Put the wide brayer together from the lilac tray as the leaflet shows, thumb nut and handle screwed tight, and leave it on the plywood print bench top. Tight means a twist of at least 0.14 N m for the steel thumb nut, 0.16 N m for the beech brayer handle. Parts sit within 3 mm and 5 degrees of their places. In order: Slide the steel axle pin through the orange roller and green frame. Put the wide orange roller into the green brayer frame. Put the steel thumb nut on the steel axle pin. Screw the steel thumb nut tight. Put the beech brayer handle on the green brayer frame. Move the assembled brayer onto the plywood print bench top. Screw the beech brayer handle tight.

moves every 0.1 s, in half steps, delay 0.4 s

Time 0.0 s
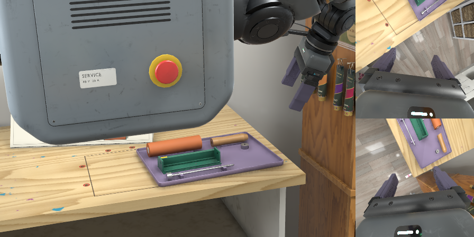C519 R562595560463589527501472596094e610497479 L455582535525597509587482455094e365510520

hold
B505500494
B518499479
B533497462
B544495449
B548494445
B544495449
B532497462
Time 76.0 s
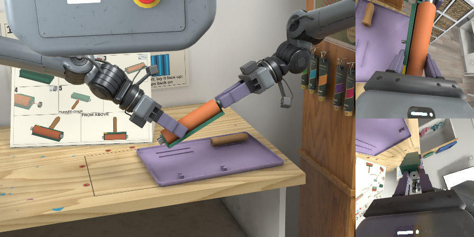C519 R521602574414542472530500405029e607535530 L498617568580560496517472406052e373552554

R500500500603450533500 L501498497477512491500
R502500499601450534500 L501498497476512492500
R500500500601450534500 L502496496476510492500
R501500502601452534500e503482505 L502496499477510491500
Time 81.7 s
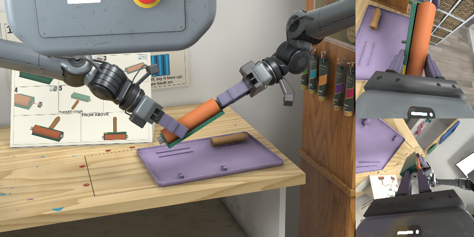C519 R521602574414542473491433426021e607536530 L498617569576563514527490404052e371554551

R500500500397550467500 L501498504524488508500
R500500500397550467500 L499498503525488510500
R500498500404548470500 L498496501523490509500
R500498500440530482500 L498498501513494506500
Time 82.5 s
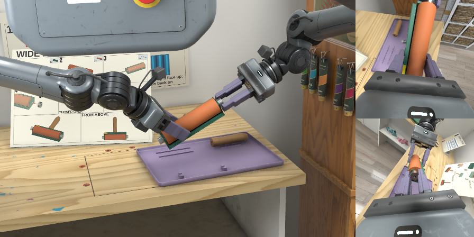C519 R521602574414542472451443566021e605541528 L497616570564561547541524412052e374562546

hold
hold
hold
hold
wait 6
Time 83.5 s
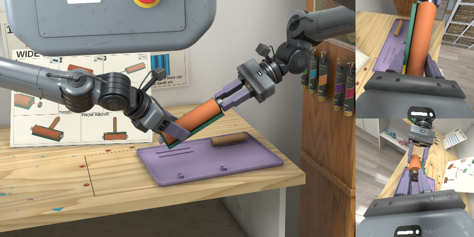C519 R521602574414542472451444567021e605542529 L497616570564561547541525412052e374562546

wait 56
R500498500500502500510
R500498500500502500509
hold
hold
hold
hold
R506500501
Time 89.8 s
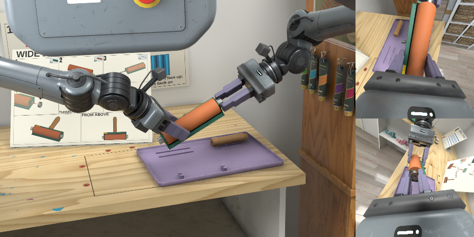C519 R521602574414542473451444567021e605541528 L497616570564561547541525412052e374562546

R514494503
R524490508504498499500 L502502503500500500500
R534490516517496501500 L504510509495500503500
R535500520539492501500 L503522519488502508500
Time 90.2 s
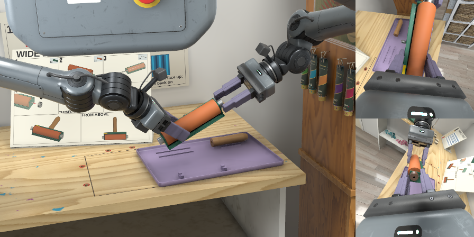C519 R521602574413542473452444567030e605541528 L497617570563561547541525412052e374562546

R526516521568484501500 L504538531480504513500
R516530521590476498500 L502550539476504518500
R512534521599472494500 L501552542474504519500
R512536521602468488500e522470464 L501554542473504520500
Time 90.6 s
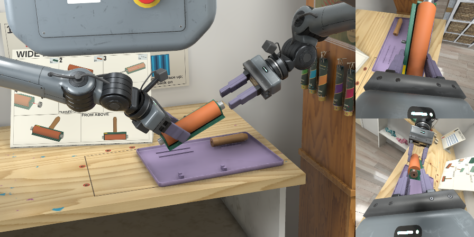C519 R527600577414544475450437560030e607538527 L498619571562564545540523411052e376561548

R510538522600464482500e518472469 L501554542472504523500
R510536522600462477500e514478474 L501548538476504521500
R512536521597458469500e512480478 L500542529481502515500
R513536520593456463500 L498534518488502510500
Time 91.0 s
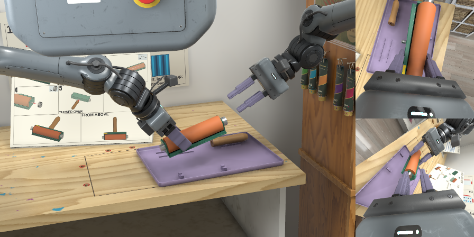C519 R531607581418558494442418498030e612532520 L498630580553580530535512407052e387560554

R512534521589454458500 L499524510
R512536521585452451500 L501516504498500501500
R513536520582452446500 L499512498
R513534520576450440500 L500504500
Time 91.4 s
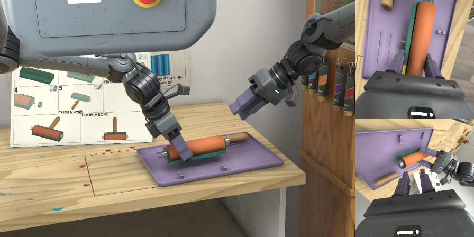C519 R533615586429568519442459430030e614529515 L498641587541590514532500405052e400559559

R513534520570450435500
R505534516560456439500
R497536509545466451500
R487538502528478467500
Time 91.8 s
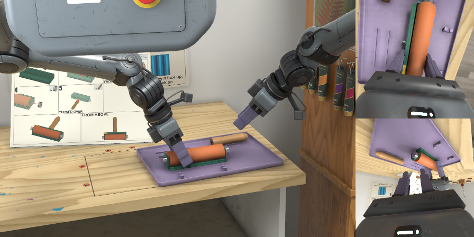C519 R536622591446573542472531409030e614530513 L499644588540591512531499405052e401560559

R475538495513490484500
R473534492504498495500
R479526494 L500500500
R488514496 L500500500
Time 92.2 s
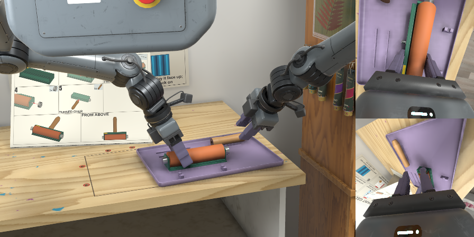C519 R536630594461573557518566427030e611538514 L498645588540591512531499405052e401560559

R496506498
hold
hold
hold
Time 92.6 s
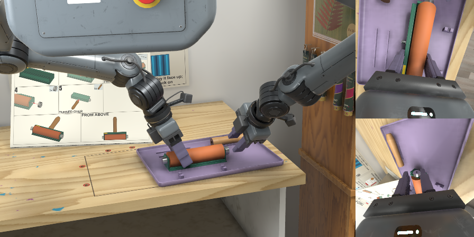C519 R531637592463572559523568430030e609544514 L498645588540591512531499405052e401560558

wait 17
L500500500500500500516
hold
hold
hold
hold
hold
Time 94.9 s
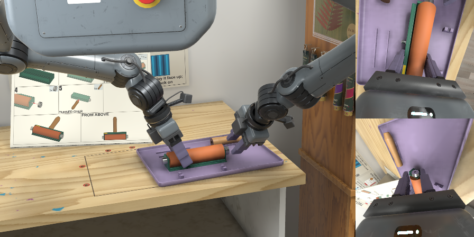C519 R531637592463572559522568430030e608544514 L498645588540591512531499405052e401560558

L497500499500500500504
R498504504 L491498497
R496508505 L480498492499500503500
R494512509 L467500486
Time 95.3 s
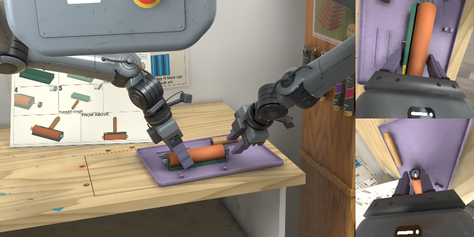C519 R531637592463572559522568430030e608544514 L498645588540591512531499405068e401560558

R493514512 L458500480499500503500
R490516514 L454498478499502506500
R491516511 L455498479
R495512511 L464498485499500503500
